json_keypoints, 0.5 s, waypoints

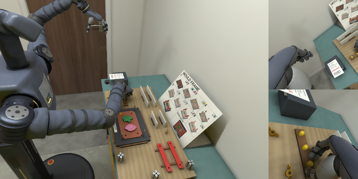R 539 234 40, 2 3 -100, 65 76 3, 22, tips 15 29 124, 24 66 125, 6 66 125, -10 40 66, -21 40 59. L 385 452 450, 0 0 -100, -100 0 0, 96, tips 15 12 123, 21 -106 124, 4 -106 125, -13 -107 122, -28 -104 102. Base. Camera 328 -667 847, 23 75 -62, 97 -24 7
{"right": {"points": [536.9, 231.1, 160.3, 525.7, 218.4, 39.7, 552.8, 250.3, 41.1], "thumb": [15.0, 29.1, 124.2], "index": [23.7, 66.3, 125.2], "middle": [6.1, 65.7, 125.0], "ring": [-9.7, 40.1, 66.1], "little": [-21.1, 39.6, 59.3]}, "left": {"points": [384.7, 451.7, 569.9, 326.8, 451.6, 449.9, 442.8, 451.7, 450.0], "thumb": [15.0, 12.0, 123.1], "index": [21.1, -105.6, 124.2], "middle": [4.0, -106.2, 125.3], "ring": [-12.6, -106.9, 121.5], "little": [-28.2, -104.4, 102.2]}, "base": [0.0, 0.0, 0.000]}

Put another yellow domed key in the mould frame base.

{"right": {"points": [537.0, 230.9, 159.9, 529.3, 222.1, 39.5, 549.8, 246.3, 40.6], "thumb": [15.0, 33.2, 124.1], "index": [23.7, 58.2, 125.1], "middle": [6.3, 59.5, 125.1], "ring": [-9.7, 40.2, 65.6], "little": [-20.8, 39.6, 59.4]}, "left": {"points": [384.8, 451.5, 569.9, 326.9, 451.5, 449.8, 442.9, 451.6, 449.9]}}
